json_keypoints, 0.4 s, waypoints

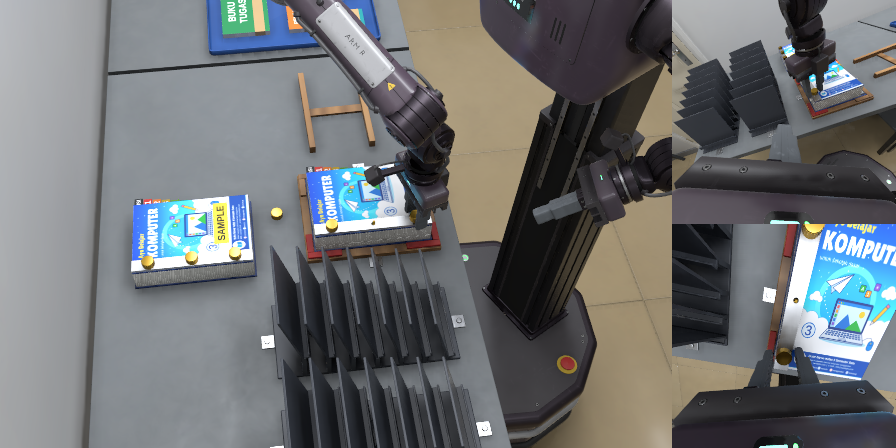R 263 -47 80, 0 -1 -100, -21 -98 1, 30. L 154 126 187, 75 -43 -50, -63 -69 -35, 0. Base. Camera 878 563 1252, -34 -47 -82, -81 58 0
{"right": {"points": [263.3, -46.4, 199.8, 268.4, -22.5, 79.6, 257.9, -71.7, 79.9]}, "left": {"points": [64.4, 178.1, 247.9, 147.8, 119.6, 183.7, 160.5, 133.3, 190.8]}, "base": [0.0, 0.0, 0.000]}

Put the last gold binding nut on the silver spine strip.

{"right": {"points": [263.8, -46.2, 200.0, 248.4, -26.3, 80.0, 278.1, -66.9, 80.0]}, "left": {"points": [64.4, 178.0, 248.0, 147.8, 119.5, 183.8, 160.4, 133.2, 190.9]}, "base": [0.1, 0.0, 0.000]}
